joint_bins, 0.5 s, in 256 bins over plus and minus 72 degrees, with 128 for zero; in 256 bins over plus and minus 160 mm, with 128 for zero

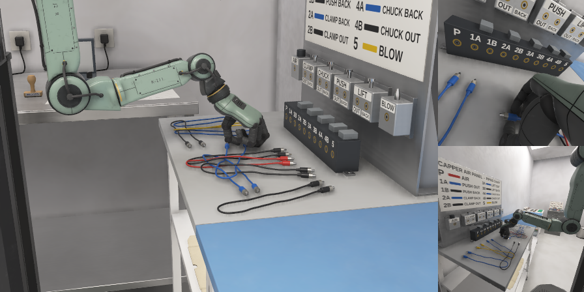R joints -10 -5 108 -14 -71 42, 542 59 -1, 3 19 -98, 88 -47 -6, 11, tips 22 35 129, 23 78 131, 8 52 90, -13 49 79. Torso joints 744. Base. Camera 219 -1326 477, 17 93 -32, 98 -18 -1

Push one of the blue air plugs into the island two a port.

128 128 128 128 128 128 4 128 131 128 129 121 127 128 128 128 128 128 128 128 128 128 128
